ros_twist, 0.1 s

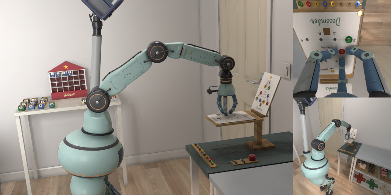R 616 6 1000, -1 0 -100, 35 94 0, 24, tips 0 -20 147, 17 10 147, -17 10 146. Base. Camera 228 -1695 1517, -1 97 -24, 100 -1 -7

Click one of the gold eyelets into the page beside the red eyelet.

twist: {linear: {x: -0.124, y: -0.039, z: 0.053}, angular: {x: 0.00, y: 0.00, z: 0.00}}
gripper: {position: 0.028}
thumb: {thumb_x: 0.000, thumb_y: 0.000, thumb_z: 0.000}
index: {index_x: 0.000, index_y: 0.000, index_z: 0.000}
middle: {middle_x: 0.000, middle_y: 0.000, middle_z: 0.000}
cmd_vel: {linear: {x: 0.000, y: 0.000}, angular: {z: 0.00}}
